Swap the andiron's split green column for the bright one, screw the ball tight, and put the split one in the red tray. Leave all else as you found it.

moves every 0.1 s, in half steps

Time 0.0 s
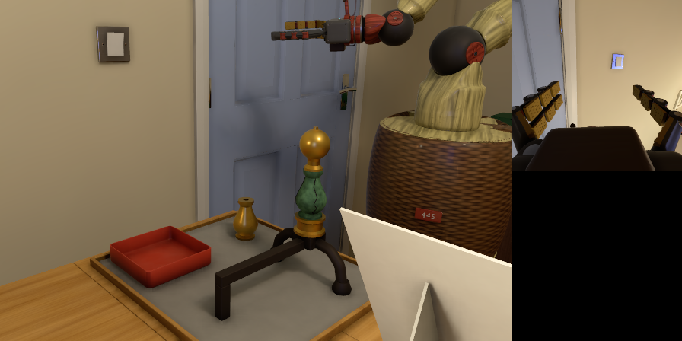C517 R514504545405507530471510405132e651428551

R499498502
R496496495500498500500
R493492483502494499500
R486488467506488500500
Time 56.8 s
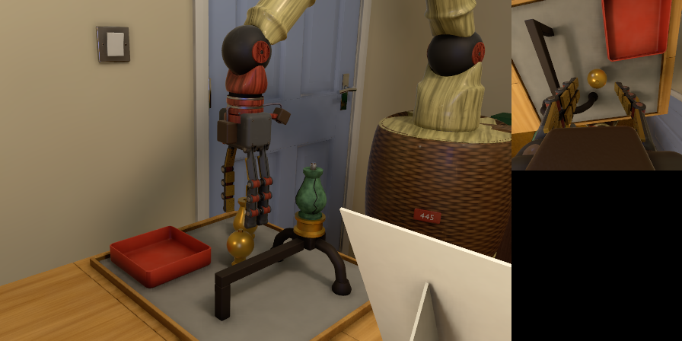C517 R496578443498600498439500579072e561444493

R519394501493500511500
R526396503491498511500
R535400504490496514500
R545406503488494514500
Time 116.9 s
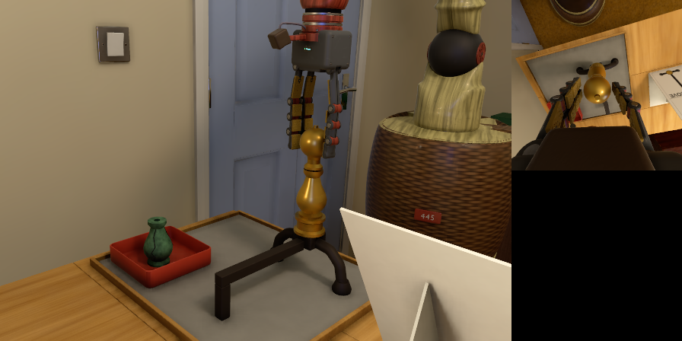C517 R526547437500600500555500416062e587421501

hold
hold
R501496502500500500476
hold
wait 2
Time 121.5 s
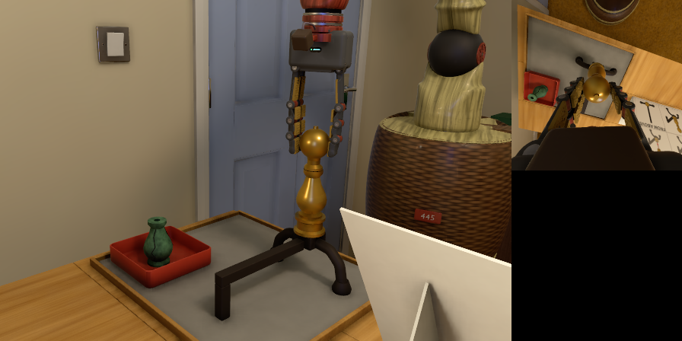C517 R526547436500600500588500453049e587421501

hold
hold
R499498504500498500513
hold
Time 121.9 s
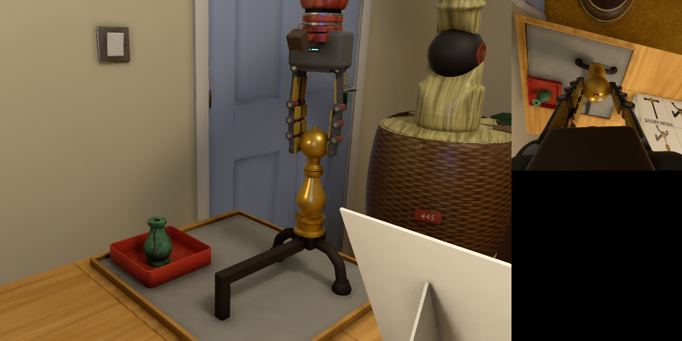C517 R526547436500600500586500449049e587421501

hold
R501498504500496500500
R501496502
R501496502500494500500
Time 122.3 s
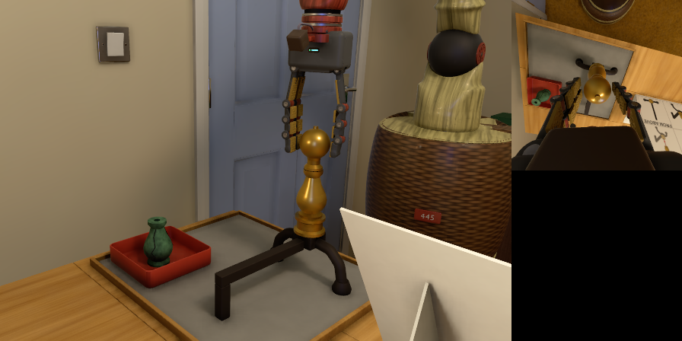C517 R525548437500600500587500451062e587421501

R501496502500480500500
R502496501500460500500
R502496501501430502500
R502496501501406502500
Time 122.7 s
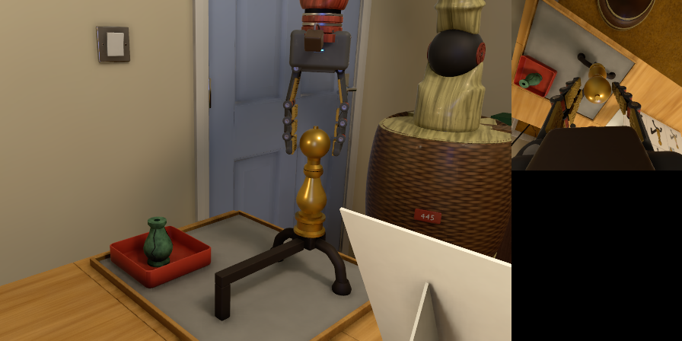C517 R525548437500600500598500478062e587421501

R502498501500398500500
R501498502500396500500
R501496502500396500500
R501496502500396500500
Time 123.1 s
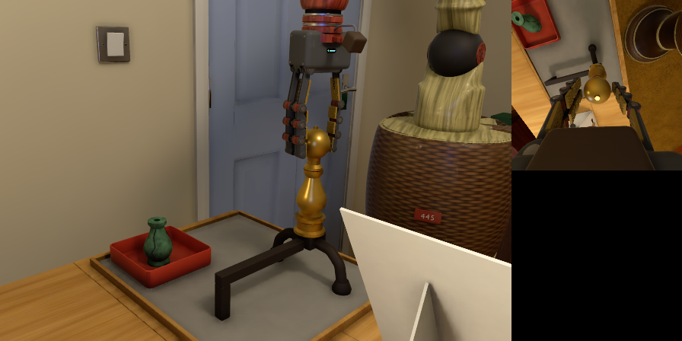C517 R525548436500600500580500560062e587421501

R502496501500396500500
R502498501500396500500
R502496501500394500500
R501496502500394500500
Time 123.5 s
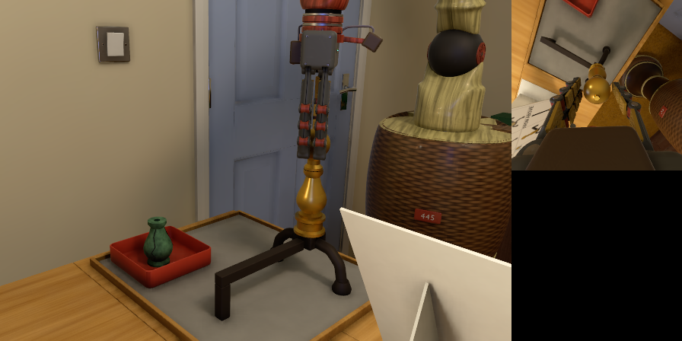C517 R526548436500600500524500597062e587421501

R501496502500396500500
R501498504500396500500
R501498502500396500500
R501496502501396502500
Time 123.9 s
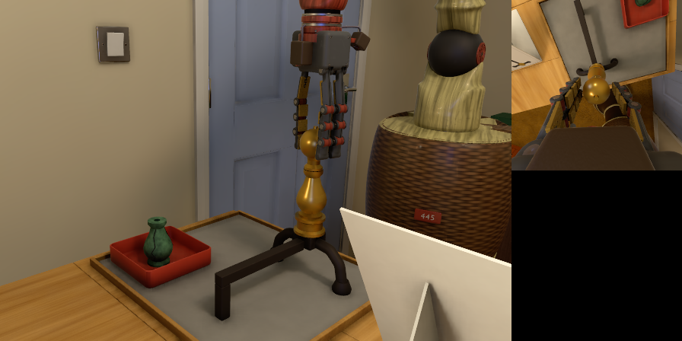C517 R525548436500600500441500581062e587421501

R502496501501396502500
R502496501500396500500
R502498501500396500500
R501498502500396500500
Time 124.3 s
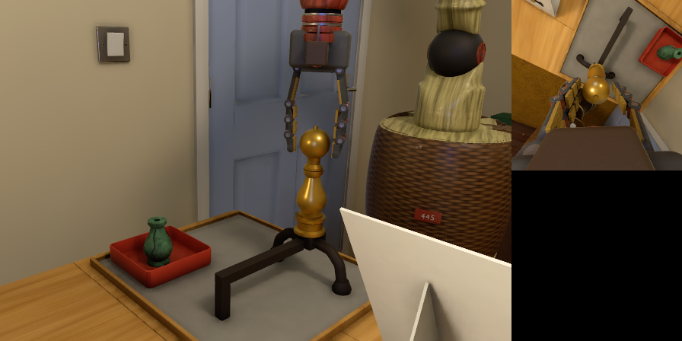C517 R526548436500600500401500516062e587421501

R501498504500394500500
R501496502500394500500
R502496501501396502500
R502496501501396502500
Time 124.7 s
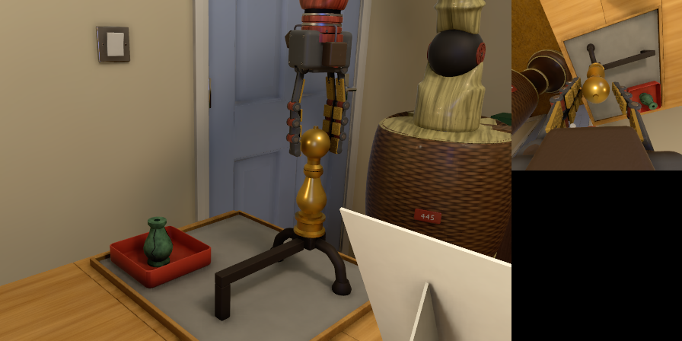C517 R525548436500600500413500450062e587421501

R502496501500396500500
R501496502500396500500
R501498502500396500500
R502498501500396500500
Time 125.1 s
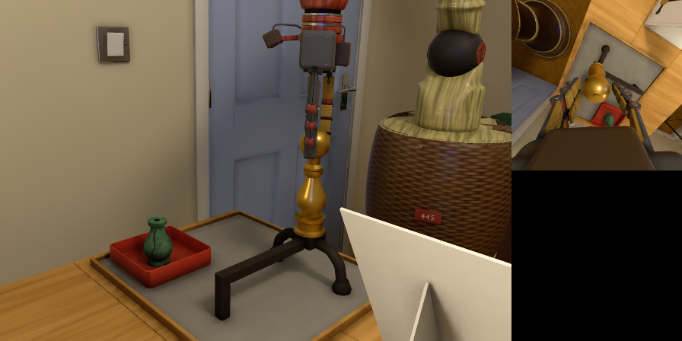C517 R525548437500600500482500402062e587421501

R502496501500396500500
R502496501500398500500
R502496501498416501500
R501498502498440501500
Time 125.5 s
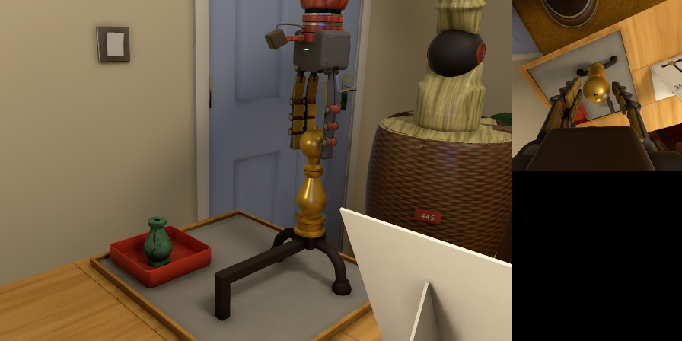C517 R526548436500600500543500410062e587421501

R501496504500468500500
hold
hold
R502498501
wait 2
